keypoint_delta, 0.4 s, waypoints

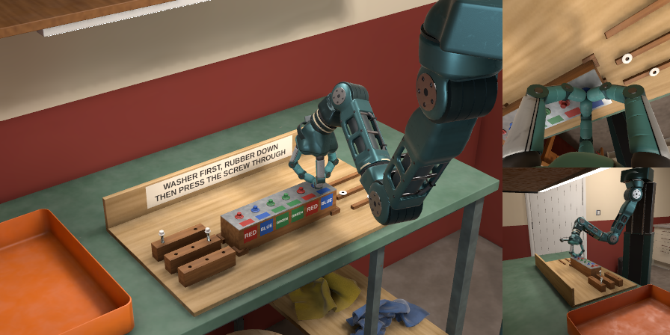R 140 906 1526, 0 100 0, 92 0 -39, 4, tips 0 -10 135, 9 5 136, -9 5 136. Base. Camera 987, -1 49 87, 100 1 0

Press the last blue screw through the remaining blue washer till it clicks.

R516472487486494541500500530t500496500i503502500m497502500 B500500500
